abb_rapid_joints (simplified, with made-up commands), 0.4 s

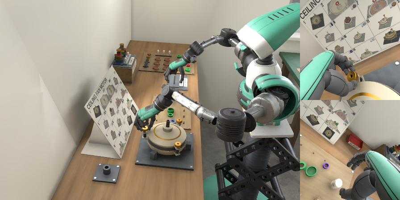R joints 103 76 -89 135 63 -74 62, 448 -215 151, 0 1 -100, 100 1 0, 56, tips 15 11 124, 24 82 125, 7 82 126, -10 40 66, -21 39 60. L joints 105 53 -102 108 58 -67 70, 566 184 103, 0 0 -100, -99 -11 0, 19, tips 15 -31 124, 24 -64 125, 5 -64 125, -9 -41 57, -21 -41 52. Torso joints 232. Base. Camera 456 1283 926, 7 -85 -52, -99 -10 3
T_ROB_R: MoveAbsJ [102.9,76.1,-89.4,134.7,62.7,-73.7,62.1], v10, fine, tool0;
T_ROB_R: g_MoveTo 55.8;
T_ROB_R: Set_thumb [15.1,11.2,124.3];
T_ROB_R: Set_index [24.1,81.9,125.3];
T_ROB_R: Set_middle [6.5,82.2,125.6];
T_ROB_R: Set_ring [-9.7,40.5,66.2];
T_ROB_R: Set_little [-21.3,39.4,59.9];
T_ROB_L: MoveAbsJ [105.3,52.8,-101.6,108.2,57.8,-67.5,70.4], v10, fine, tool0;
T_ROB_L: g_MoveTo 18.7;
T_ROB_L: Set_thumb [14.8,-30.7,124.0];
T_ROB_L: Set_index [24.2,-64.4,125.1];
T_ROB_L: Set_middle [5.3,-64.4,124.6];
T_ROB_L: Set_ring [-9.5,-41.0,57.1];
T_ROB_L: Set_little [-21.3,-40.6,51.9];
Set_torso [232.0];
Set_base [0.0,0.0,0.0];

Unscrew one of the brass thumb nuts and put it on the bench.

T_ROB_R: MoveAbsJ [102.9,76.0,-89.4,134.7,62.7,-73.6,62.1], v10, fine, tool0;
T_ROB_R: g_MoveTo 56.1;
T_ROB_R: Set_thumb [15.1,11.3,124.3];
T_ROB_R: Set_index [24.1,81.5,125.2];
T_ROB_R: Set_ring [-9.7,40.5,65.6];
T_ROB_R: Set_little [-21.2,39.4,60.0];
T_ROB_L: MoveAbsJ [105.0,35.1,-101.7,95.0,61.7,-98.8,116.4], v200, fine, tool0;
T_ROB_L: g_MoveTo 3.7;
T_ROB_L: Set_thumb [18.3,-47.5,118.8];
T_ROB_L: Set_index [22.2,-54.2,122.1];
T_ROB_L: Set_middle [6.3,-55.1,121.6];
T_ROB_L: Set_ring [-10.1,-43.6,55.5];
T_ROB_L: Set_little [-21.4,-41.6,51.1];
Set_base [0.0,-0.1,0.0];
